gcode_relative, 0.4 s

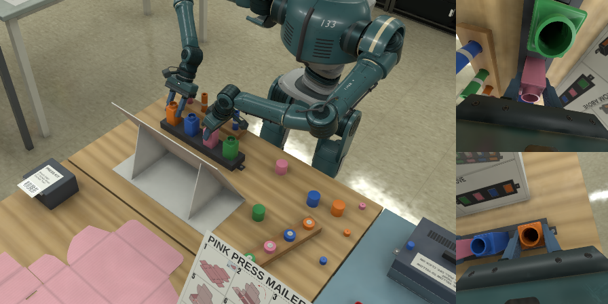R 400 -335 929, 51 2 -86, 1 -100 -1, 40. L 397 -159 927, 0 -34 -94, 100 0 0, 40. Base. Camera 1342 638 2050, -57 -43 -70, -64 77 4

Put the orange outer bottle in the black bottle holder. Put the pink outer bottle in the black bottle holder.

T1 G91 G1 X0.4 Y0.0 Z-5.5 A0.0 B0.0 C0.0 S0.0
T2 G91 G1 X-0.4 Y0.5 Z-4.6 A0.0 B0.0 C0.0 S29.8
